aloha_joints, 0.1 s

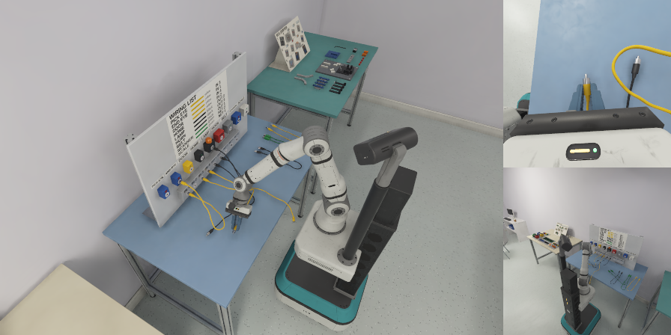R joints -29 17 120 43 41 -103, 423 311 48, -7 47 -88, 99 15 0, 13. Torso joints 349. Base. Camera -20 948 1254, 34 -60 -72, -87 -49 0
[-0.499, 0.295, 2.102, 0.751, 0.713, -1.799, 0.12, 0.349, 0.000, 0.000, 0.000]

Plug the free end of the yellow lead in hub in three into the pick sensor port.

[-0.520, 0.205, 2.061, 0.658, 0.699, -1.449, 0.00, 0.349, 0.000, 0.000, 0.000]
